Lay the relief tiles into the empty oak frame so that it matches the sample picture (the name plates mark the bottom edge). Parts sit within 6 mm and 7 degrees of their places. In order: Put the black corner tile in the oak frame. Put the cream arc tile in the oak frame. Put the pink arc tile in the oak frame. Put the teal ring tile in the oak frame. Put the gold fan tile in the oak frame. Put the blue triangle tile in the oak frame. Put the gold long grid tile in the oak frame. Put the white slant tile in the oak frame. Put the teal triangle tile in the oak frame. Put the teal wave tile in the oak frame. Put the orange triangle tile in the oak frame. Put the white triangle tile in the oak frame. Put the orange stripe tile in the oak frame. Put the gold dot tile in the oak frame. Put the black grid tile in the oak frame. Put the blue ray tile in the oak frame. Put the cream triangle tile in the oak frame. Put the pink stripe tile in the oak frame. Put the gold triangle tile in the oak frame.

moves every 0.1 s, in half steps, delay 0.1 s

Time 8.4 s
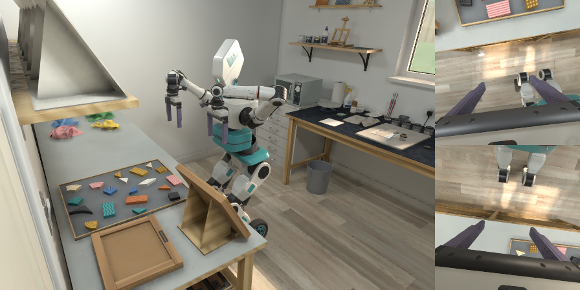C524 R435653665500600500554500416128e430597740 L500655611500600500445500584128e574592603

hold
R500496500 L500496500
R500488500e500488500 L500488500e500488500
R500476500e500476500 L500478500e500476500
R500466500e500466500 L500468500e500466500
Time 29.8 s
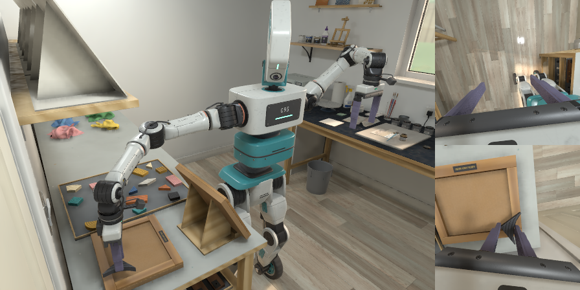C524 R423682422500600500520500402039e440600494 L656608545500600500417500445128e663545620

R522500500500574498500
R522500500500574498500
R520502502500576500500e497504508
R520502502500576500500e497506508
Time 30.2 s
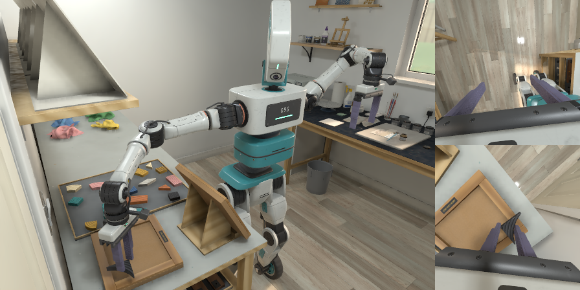C524 R428682422500600500464500407039e440600494 L656608545500600500417500445128e663545620

R520502500500576498500e498506504
R520502500500576500500
R522504502500574500500
R522502500500574500500
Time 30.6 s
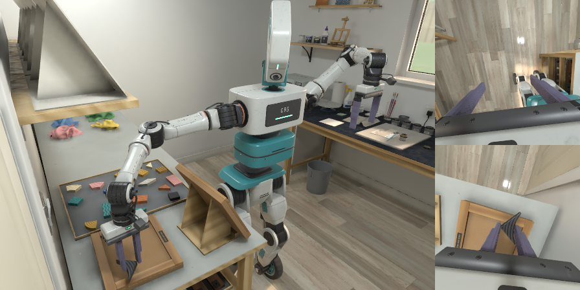C524 R432683422500600500418500442039e439601495 L656608545500600500417500445128e663545620

R518504498500576500500
R506504495500576498500
R490506497500576498500
R482504498500576500500
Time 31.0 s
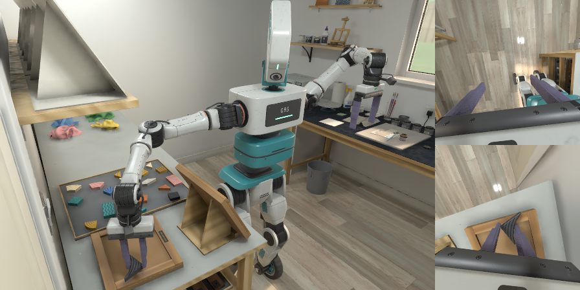C524 R435684422500600500400500504039e440600495 L656608545500600500417500445128e663545620

R480504498500576502500e504502498
R481502496500576500500e504504496
R479502496500574500500e505502491
R478502498500574502500
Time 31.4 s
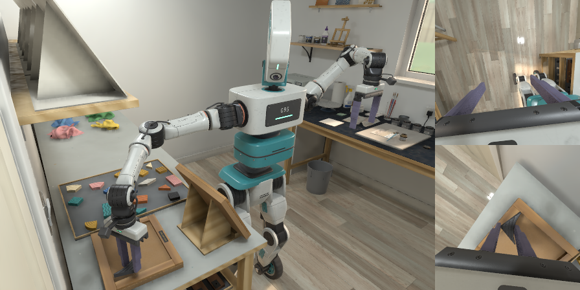C524 R431684421500600500415500553039e440600494 L656608545500600500417500445128e663545620

R480502498500576502500
R480502498500576500500
R479500496500574500500
R479500496500572500500
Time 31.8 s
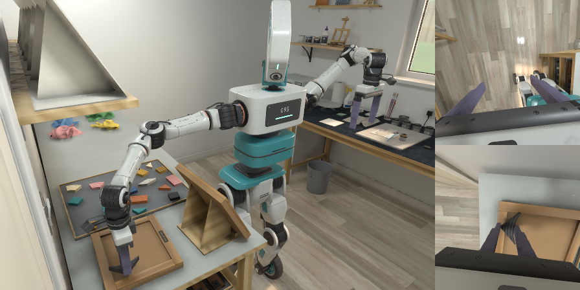C524 R427685421500600500458500591039e441599492 L656608545500600500417500445128e663545620

R482502498500568500500
R484502500500556500500
R488502499500544502500
R492504499500530500500
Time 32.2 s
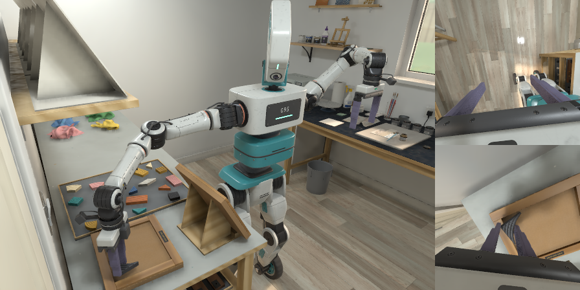C524 R422685420500600500512500599039e443598490 L656608545500600500417500445128e663545620

R496504498500518500500
R498502500500510500500
R500502500
hold
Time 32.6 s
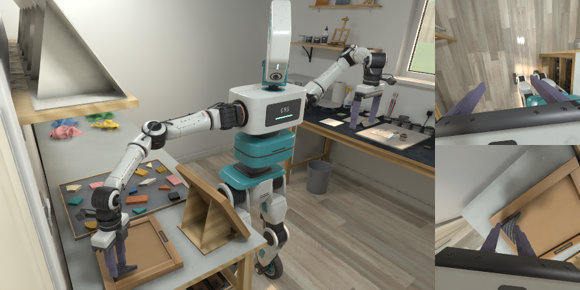C524 R421686420500600500524500597039e443598489 L656608545500600500417500445128e663545620

R500502500
hold
hold
hold
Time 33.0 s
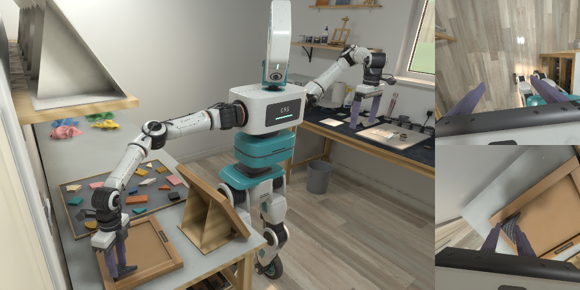C524 R421686420500600500524500597039e443598489 L656608545500600500417500445128e663545620

R496508502500502500500
R492516505
R494516505
R498512500
